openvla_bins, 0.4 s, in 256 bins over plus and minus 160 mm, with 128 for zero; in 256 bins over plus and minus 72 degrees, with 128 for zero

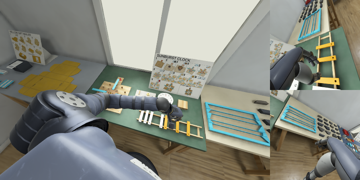R 563 401 272, 0 62 78, 63 -61 48, 96, tips 15 -12 123, 21 106 124, 4 106 125, -13 107 122, -28 104 102. L 245 192 651, 3 62 78, -99 14 -7, 24, tips 14 -27 125, 24 -66 126, 6 -66 126, -10 -40 66, -22 -39 60. Base. Head 39 52. Camera 704, 0 -62 -78

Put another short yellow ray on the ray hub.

128 128 128 128 128 128 255 128 128 128 128 128 128 128 128 128 128 128 128 128 128 128 199 153 118 129 154 158 64 128 128 128 128 128 128 128 128 128 128 128 128 128 128 128 128 128 128 128 128
